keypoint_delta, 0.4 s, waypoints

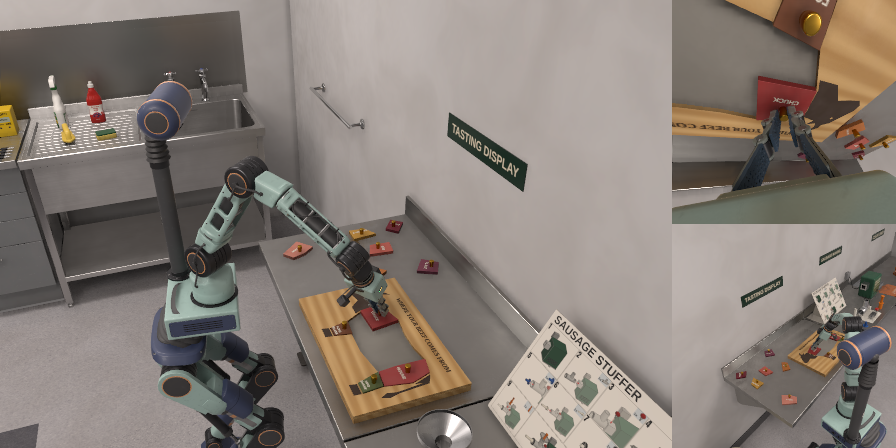R 103 1083 1360, 28 88 38, -79 -1 61, 15. Base. Camera 1142, -1 50 86, 100 2 0

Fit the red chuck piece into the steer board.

R500499500515501488485501512 B500500500
